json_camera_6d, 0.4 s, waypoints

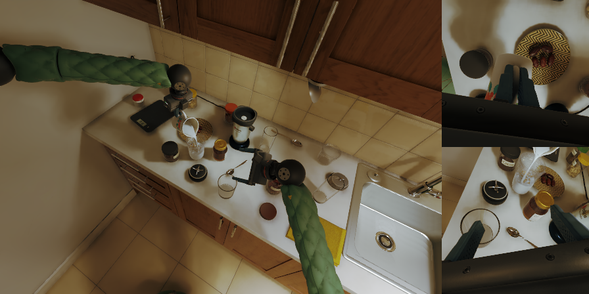R 71 67 772, -70 -7 71, 24 -96 13, 102. L -189 -149 884, -20 46 86, 71 -53 45, 9. Base. Camera 832, 5 -60 -80
{"right": {"position": [0.071, 0.067, 0.772], "rotation": [-0.674, -0.262, -0.691, 0.236, -0.962, 0.135], "gripper": 0.102}, "left": {"position": [-0.189, -0.149, 0.884], "rotation": [-0.669, -0.710, 0.220, 0.715, -0.534, 0.451], "gripper": 0.009}, "base": [0.000, 0.000, 0.000]}

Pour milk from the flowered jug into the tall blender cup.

{"right": {"position": [0.071, 0.067, 0.772], "rotation": [-0.674, -0.262, -0.690, 0.237, -0.962, 0.135], "gripper": 0.102}, "left": {"position": [-0.197, -0.147, 0.901], "rotation": [-0.694, -0.620, 0.365, 0.715, -0.535, 0.450], "gripper": 0.001}, "base": [0.000, 0.000, 0.000]}
